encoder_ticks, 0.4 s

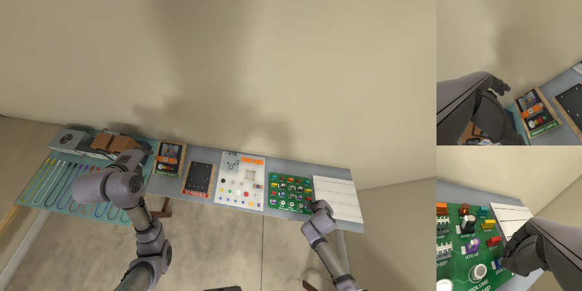R joints -37 30 95 -17 -51 96, 213 -527 56, 0 0 -100, 42 -91 0, 4, tips 15 38 125, 21 57 126, 5 58 126, -11 40 66, -27 38 59. L joints 8 -1 139 2 -106 -9, 428 264 373, 6 6 -100, -99 15 -5, 96, tips 15 12 123, 26 -105 124, 5 -106 125, -16 -106 122, -40 -102 103. Torso joints 738. Base. Head -6 64. Camera 221 -6 930, 43 -4 -90, -10 -100 0
1625,2386,3128,1850,1462,3136,4,15,38,125,21,57,126,5,58,126,-11,40,66,-27,38,59,2137,2037,3626,2068,838,1943,96,15,12,123,26,-105,124,5,-106,125,-16,-106,122,-40,-102,103,738,0,0,2048,1983,2779

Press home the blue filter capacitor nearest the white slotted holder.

1600,2418,3174,1874,1433,3148,2,15,38,124,21,56,125,5,55,125,-11,40,66,-27,38,59,2139,2038,3627,2068,837,1943,96,15,12,123,26,-105,124,5,-106,125,-16,-106,122,-40,-102,103,738,0,0,2048,1983,2779
